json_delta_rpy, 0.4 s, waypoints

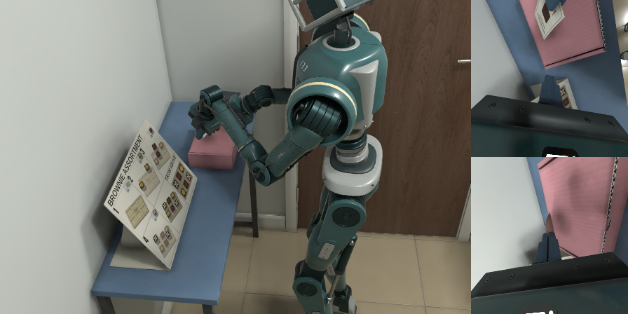R 468 -152 134, 82 12 -57, -56 -9 -82, 0. L 499 -29 161, 36 -18 -92, -80 45 -40, 0. Base. Camera -104 1393 1273, 25 -74 -62, -96 -27 -6

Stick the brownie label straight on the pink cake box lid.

{"right": {"position": {"x": 0.2, "y": 0.0, "z": 0.0}, "grip": 0.04}, "left": {"position": {"x": 15.1, "y": -34.1, "z": 9.9}, "rotation": {"roll": -16.6, "pitch": 17.0, "yaw": 6.4}}, "base": {"forward": -0.1, "left": 0.0, "turn_left": 0.0}}
